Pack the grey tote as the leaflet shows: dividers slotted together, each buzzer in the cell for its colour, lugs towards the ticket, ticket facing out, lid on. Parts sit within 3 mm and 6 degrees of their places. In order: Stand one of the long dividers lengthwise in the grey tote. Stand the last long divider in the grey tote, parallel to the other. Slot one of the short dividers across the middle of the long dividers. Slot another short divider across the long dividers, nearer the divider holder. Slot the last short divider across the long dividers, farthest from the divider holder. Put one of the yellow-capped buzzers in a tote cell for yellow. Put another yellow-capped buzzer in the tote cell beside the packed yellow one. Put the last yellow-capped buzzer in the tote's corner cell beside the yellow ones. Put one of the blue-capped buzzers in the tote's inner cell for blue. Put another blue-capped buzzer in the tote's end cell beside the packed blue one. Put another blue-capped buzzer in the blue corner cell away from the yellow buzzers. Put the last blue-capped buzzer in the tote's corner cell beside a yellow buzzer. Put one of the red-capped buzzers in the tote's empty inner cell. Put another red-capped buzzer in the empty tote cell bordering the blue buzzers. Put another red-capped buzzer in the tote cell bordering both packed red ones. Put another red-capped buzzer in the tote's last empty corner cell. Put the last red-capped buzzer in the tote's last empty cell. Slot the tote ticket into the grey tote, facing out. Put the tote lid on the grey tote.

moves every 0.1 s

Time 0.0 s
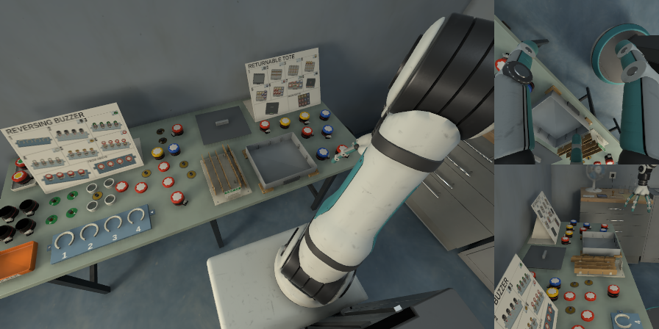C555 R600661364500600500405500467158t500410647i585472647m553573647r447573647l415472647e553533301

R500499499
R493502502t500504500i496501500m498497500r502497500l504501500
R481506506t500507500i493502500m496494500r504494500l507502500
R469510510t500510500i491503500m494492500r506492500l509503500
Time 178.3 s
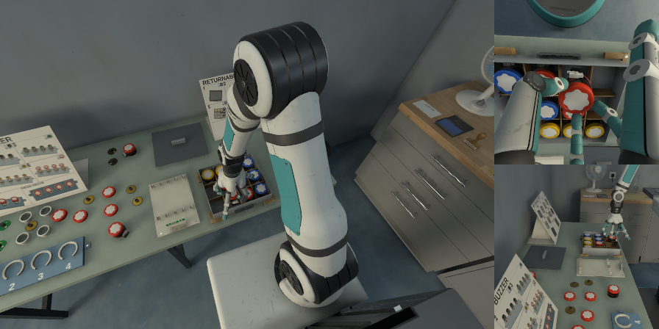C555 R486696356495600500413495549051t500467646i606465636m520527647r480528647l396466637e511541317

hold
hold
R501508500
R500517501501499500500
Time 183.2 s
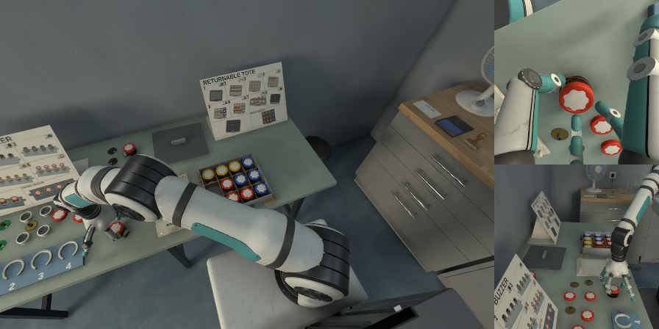C555 R374710325500600499438501578062t500461647i610464632m523531647r477531647l387463629e455589301

hold
Rt500502500i503499497m498498500r502498500
Rt500505500m496495500r503496500
Rt500505500r503496500
Rt500505500m496495500r503495500
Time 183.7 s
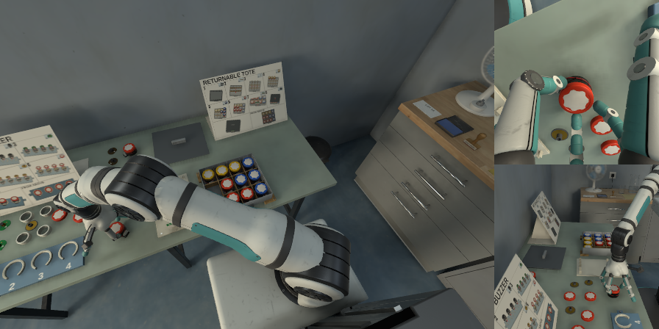C555 R374710325500600499438501578053t500465647i610464632m520527647r479528647l387463629e455589301

Rt500505500m497496500r503495500
Rt500501499m499498499r501499499
Rt500502499i501500499m498498499r502499499l502501502
Ri499500500l503501503
Rm499498499l503501503
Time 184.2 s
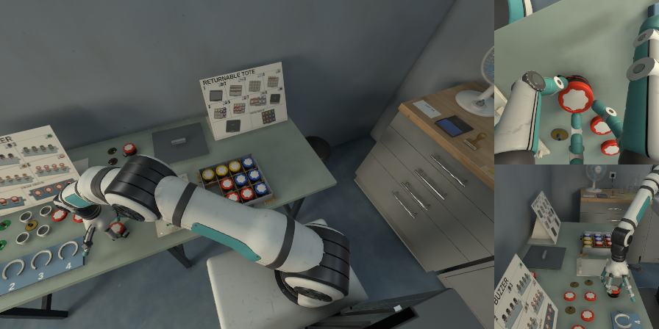C555 R374710325500600499438501578050t500466647i609465633m519526647r480527647l388464630e455589301

Ri501500499r501498499
hold
R502496500
R502485500
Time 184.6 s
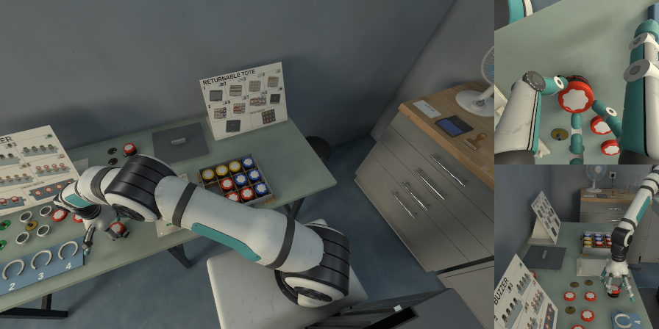C555 R375709325500600499438501578050t500466647i606466635m519526647r480527647l390464632e455588301

R502473500i503499498l501500501
R504463500500501500500
R510460502500502500500
R527471506500506499500
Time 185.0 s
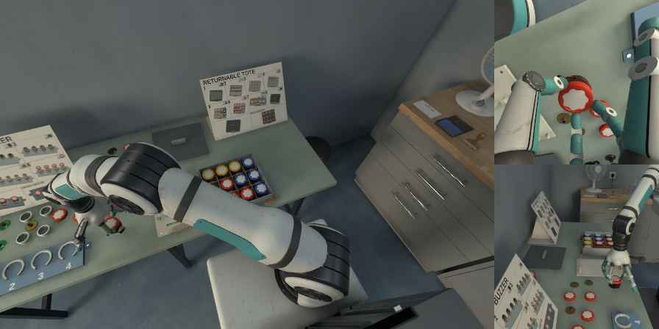C555 R376695326500600500439500579050t500466647i608465633m519526647r480527647l391464633e459578300

R544486511500511499500
R552495514500513499500i499500501
R553498513500512499500
R553499513500512499500
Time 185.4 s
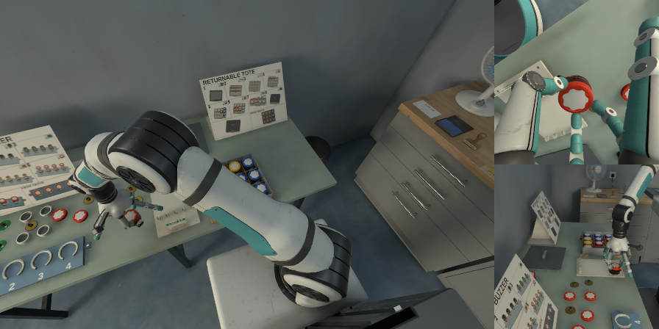C555 R397692331501600499454501589050t500466647i608465633m519526647r480527647l391464633e469563302

R553499513500513499500i500500499
R553499513500513498500
R553499513500512498500
R552499513500512499500
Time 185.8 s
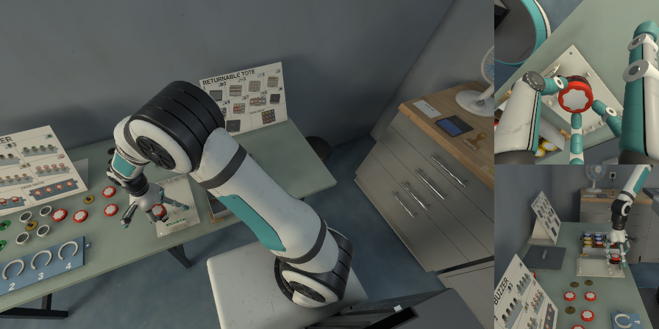C555 R420692337502600499472502596050t500466647i605466636m519526647r480527647l391464633e480554305

R552498513500513499500
R553498513500513498500
R553499513500512498500
R553499513500512499500
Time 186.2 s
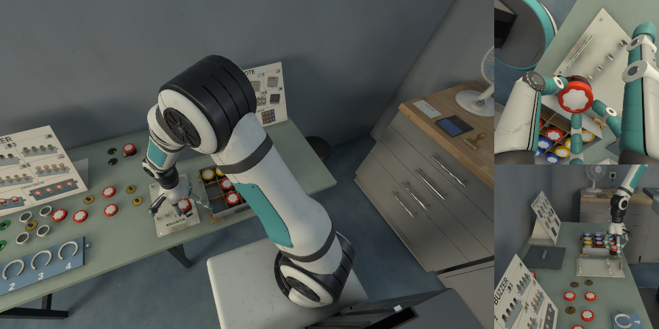C555 R443692343503600498491502600050t500466647i604466637m519526647r480527647l391464633e490547309

R552499513501513499500
R552499513501513498500
R549500512500511498500
R536507509500508499500
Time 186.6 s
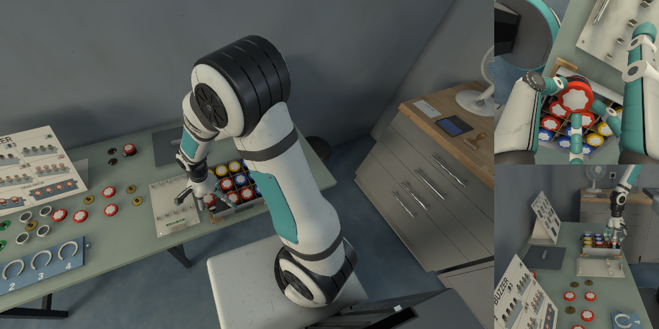C555 R465692349504600498510502600050t500466647i604466637m519526647r480527647l391464633e500543312

R521512505501505499500
R509509501
R503502500
R502499500500500500500
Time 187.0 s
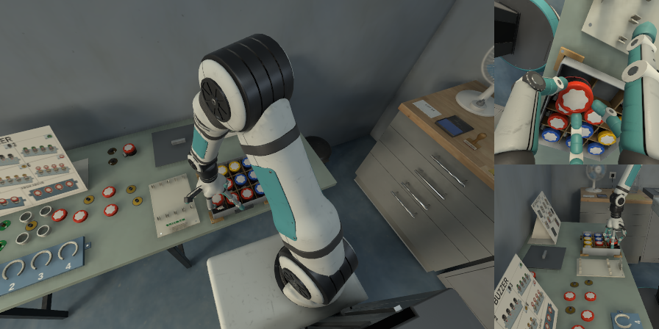C555 R471696351505600498514501599050t500466647i604466637m519526647r480527647l391464633e501544314

hold
hold
R501508501499500501500
R501517502
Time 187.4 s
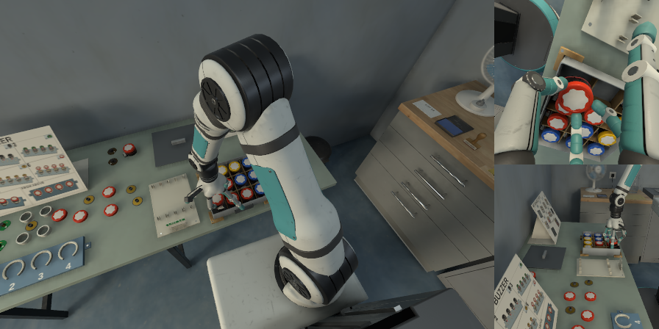C555 R471697351504600497514502599050t500466647i604466637m519526647r480527647l391464633e500545316

R500519502499500501500
R500517500
R501515499
R502514499i504499497m499499499r500499500
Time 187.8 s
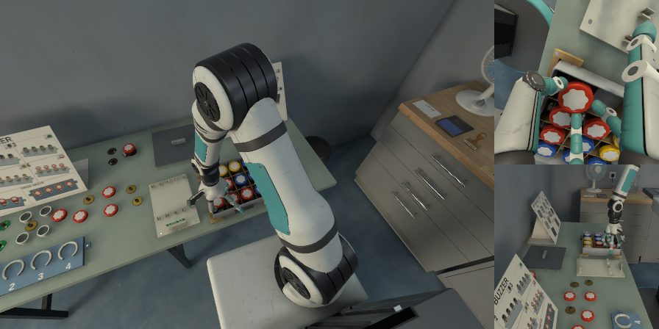C555 R470705351504600496514503599050t500466647i604466637m519526647r480527647l391464633e496550321

R501508499t500501500i501500499m499500500
Rt500499500i499500500m500501500r500501500
Ri499500501m501501500r500501500
Rt500499500r500501500
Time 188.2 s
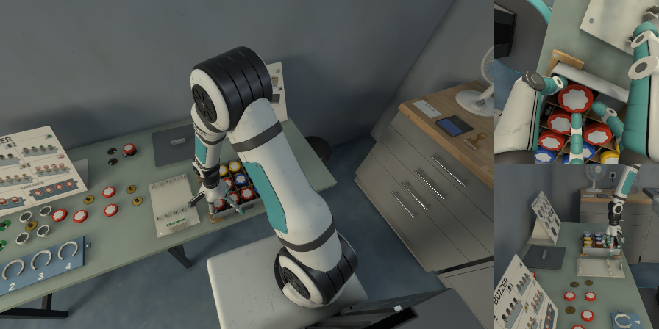C555 R470708351504600496514503599052t500465647i604466637m519527647r480527647l391464633e495552322

Rt500499500i501500499m502502500r499501500
Ri503499498l498500499
Ri506498495l497499497
Ri506498495
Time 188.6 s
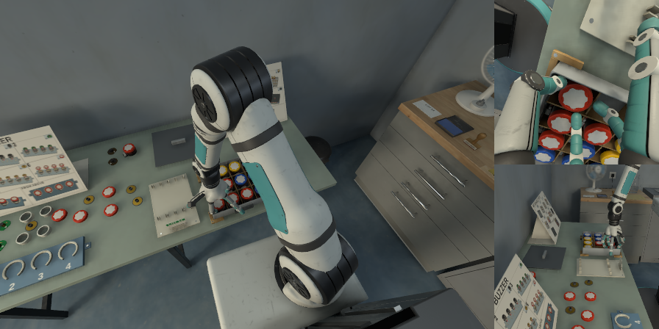C555 R470708351504600496514503599055t500464647i609465633m521528647r479528647l391464632e495552322

Rt500501500i505498496l497499497
Rl496499496
R501497500i502499498
R501486500500500501500
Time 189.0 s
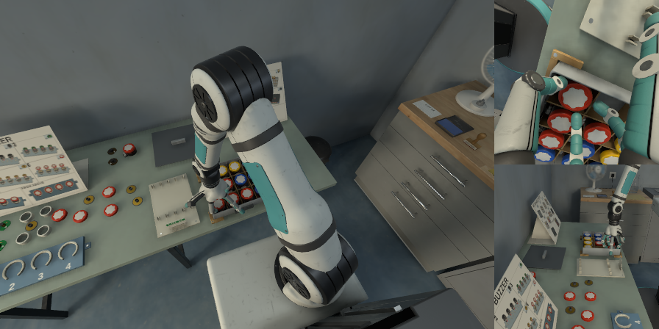C555 R470707351503600496514503599055t500465647i612463630m521529647r479528647l390464632e495552322

R502475499501500501500l497499497
R502472499502500502500
R501476499503500503500
R501486499
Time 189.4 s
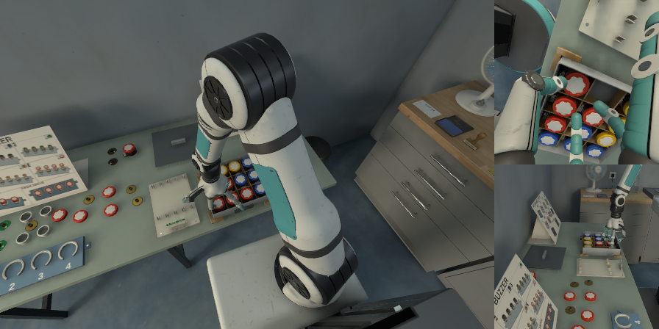C555 R470696352500600500514500599055t500465647i613463629m521529647r479528647l390464632e501544315

hold
hold
hold
hold
B500502500
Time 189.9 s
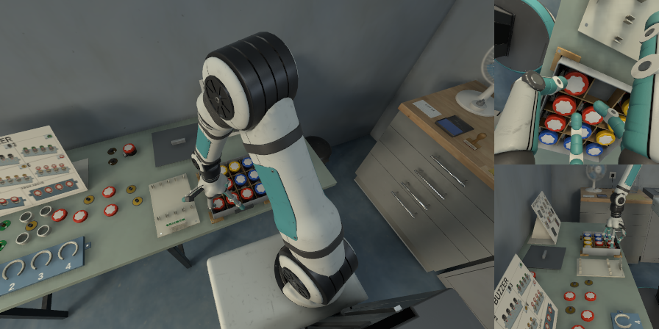C555 R470696351500600500514500599055t500465647i613463629m521529647r479528647l390464632e502544315

B501507500
B503515500
B505524500
B506532500
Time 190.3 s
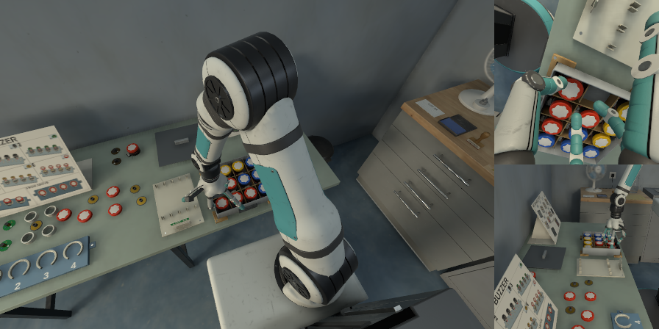C555 R470696351500600500514500599055t500465647i613463629m521529647r479528647l390464632e501544314

B507539500
B508546500
B509551500
B510556500
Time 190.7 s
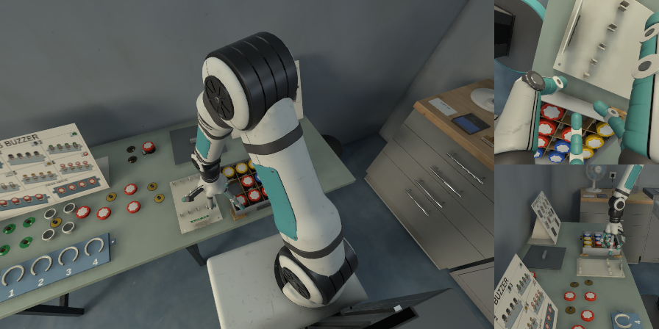C555 R470696351500600500514500599055t500465647i613463629m521529647r479528647l390464632e501544315

B510561500
B511564499
R501499499 B512566499
B512568500
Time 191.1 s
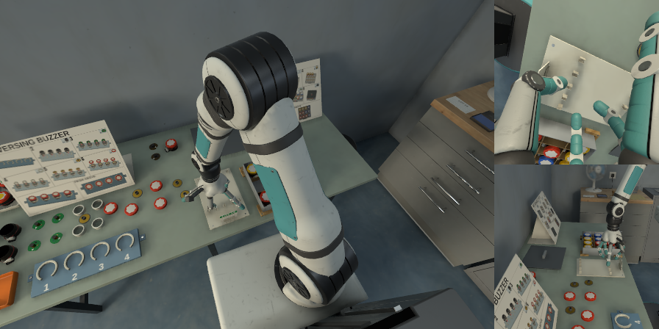C555 R470696351500600500514500599055t500465647i613463629m521529647r479528647l390464632e502544315

B512568500
B512567500
B512566500
B511564500
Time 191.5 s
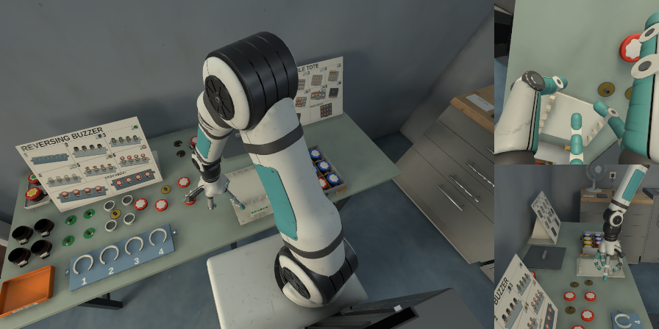C555 R471696351500600500514500599055t500465647i613463629m521529647r479528647l390464632e502543315

B510560500
B510555500
B509550500
B508545500
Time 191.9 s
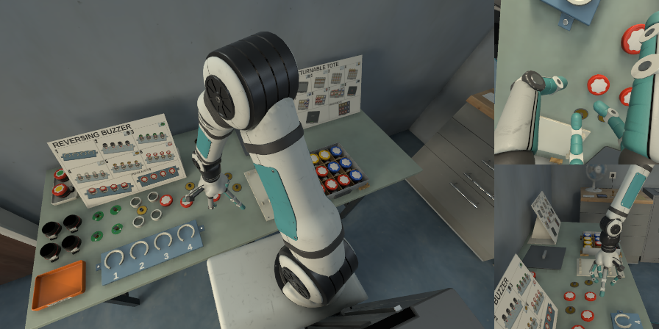C555 R471696351500600500514500599055t500465647i613463629m521529647r479528647l390464632e503543315

B507538500
B505530500
B504522500
B503515500
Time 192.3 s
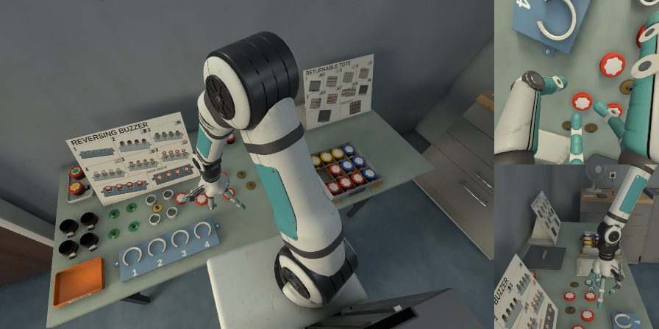C555 R471696352500600500514500599055t500465647i613463629m521529647r479528647l390464632e503543315

hold
hold
hold
hold
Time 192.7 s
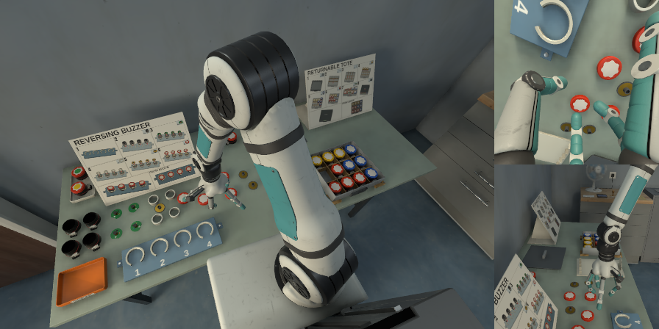C555 R471696351500600500514500599055t500465647i613463629m521529647r479528647l390464632e502543315

hold
hold
hold
hold
